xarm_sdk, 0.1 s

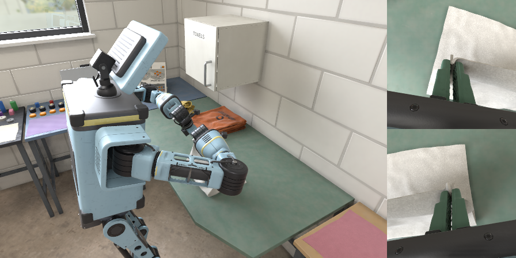R 454 -127 182, 49 0 -87, 0 -100 0, 4. L 454 90 181, 48 0 -88, 0 -100 -1, 6. Base. Camera -110 -910 950, 40 75 -52, 88 -48 -1
right.set_servo_cartesian([453.6, -127.3, 181.9, -179.8, -29.6, -0.3])
right.set_gripper_position(31)
left.set_servo_cartesian([454.2, 89.9, 181.4, -179.6, -28.8, -0.4])
left.set_gripper_position(49)
base.move(0.0, 0.0, 0.0)

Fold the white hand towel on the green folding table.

right.set_servo_cartesian([474.9, -128.3, 163.1, -179.8, -28.1, -0.3])
right.set_gripper_position(0)
left.set_servo_cartesian([475.4, 90.9, 162.5, -179.6, -27.8, -0.4])
left.set_gripper_position(58)
base.move(0.1, 0.2, 0.0)
